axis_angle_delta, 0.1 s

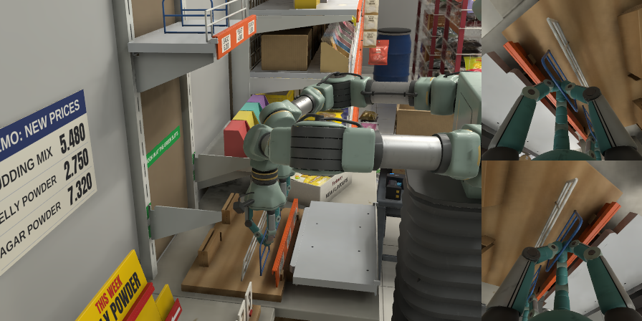R 531 -85 886, 0 1 -100, -100 0 0, 0, tips 0 -6 147, 7 4 147, -6 4 148. L 531 96 886, 0 0 -100, 100 1 0, 0, tips 0 6 148, 7 -5 147, -6 -4 148. Base. Camera 325 1193 1517, 22 -91 -36, -97 -22 -3

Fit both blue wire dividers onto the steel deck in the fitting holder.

right position: -0.1 0.1 1.0; thumb: 0.0 0.6 -0.3; index: -0.5 -0.3 -0.3; middle: 0.6 -0.5 -0.3
left position: 0.0 -0.1 1.0; gripper: 0.0; thumb: 0.0 -0.5 -0.3; index: -0.5 0.4 -0.3; middle: 0.6 0.5 -0.4
base: 0.0 0.0 0.0
